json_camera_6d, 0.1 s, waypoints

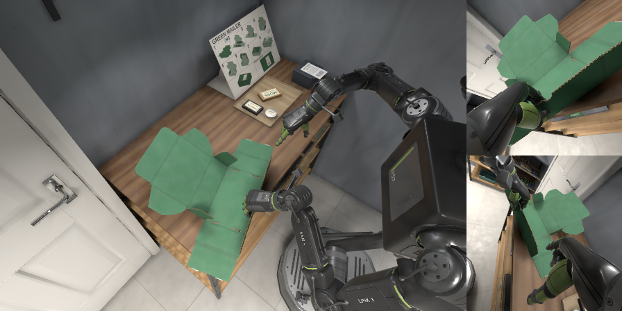R 221 -61 984, 2 58 81, -95 27 -17, 71, tips 15 -12 123, 16 105 124, 6 43 74, -10 40 66, -21 39 60. L 78 184 929, -7 57 82, 92 35 -16, 0, tips 15 -43 122, 20 -55 124, 4 -54 124, -13 -54 122, -28 -54 109. Base. Camera 1770, 0 -58 -82
{"right": {"position": [0.221, -0.061, 0.984], "rotation": [0.320, 0.767, -0.556, -0.947, 0.269, -0.173], "gripper": 0.071, "thumb": [0.015, -0.012, 0.123], "index": [0.016, 0.105, 0.124], "middle": [0.006, 0.043, 0.074], "ring": [-0.010, 0.040, 0.066], "little": [-0.021, 0.039, 0.060]}, "left": {"position": [0.078, 0.184, 0.929], "rotation": [0.379, -0.745, 0.549, 0.922, 0.352, -0.159], "gripper": 0.000, "thumb": [0.015, -0.043, 0.122], "index": [0.020, -0.055, 0.124], "middle": [0.004, -0.054, 0.124], "ring": [-0.013, -0.054, 0.122], "little": [-0.028, -0.054, 0.109]}, "base": [0.000, 0.000, 0.000]}

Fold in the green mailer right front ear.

{"right": {"position": [0.222, -0.057, 0.982], "rotation": [0.409, 0.744, -0.529, -0.912, 0.336, -0.234], "gripper": 0.072, "thumb": [0.014, -0.013, 0.123], "index": [0.016, 0.106, 0.124], "middle": [0.006, 0.044, 0.074], "ring": [-0.010, 0.040, 0.067], "little": [-0.021, 0.039, 0.060]}, "left": {"position": [0.079, 0.193, 0.939], "rotation": [0.380, -0.742, 0.553, 0.923, 0.343, -0.175], "gripper": 0.000, "thumb": [0.021, -0.079, 0.101], "index": [0.020, -0.035, 0.115], "middle": [0.004, -0.046, 0.120], "ring": [-0.012, -0.047, 0.119], "little": [-0.027, -0.052, 0.108]}, "base": [0.000, 0.000, 0.000]}
